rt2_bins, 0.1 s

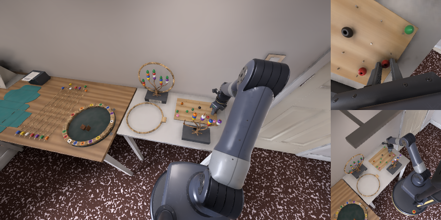R 556 -78 27, -1 0 -100, 71 -70 0, 23. Base. Camera 14 168 714, 58 12 -81, 20 -98 0

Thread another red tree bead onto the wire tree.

0 128 128 128 128 128 128 234 128 128 128
